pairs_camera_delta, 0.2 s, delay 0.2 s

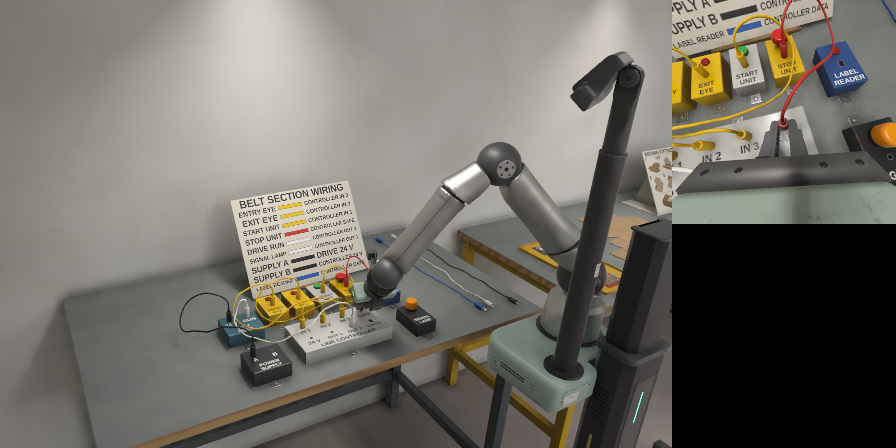R 73 221 1559, -23 47 85, 95 -10 31, 13. Base. Camera 882, 3 -92 -39

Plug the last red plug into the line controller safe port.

position x=-1 y=+13 z=+5 rotation rx=-0.1 ry=-0.1 rz=-0.1 grip=-13 | base forward=+0 left=+0 turn_left=+0.0
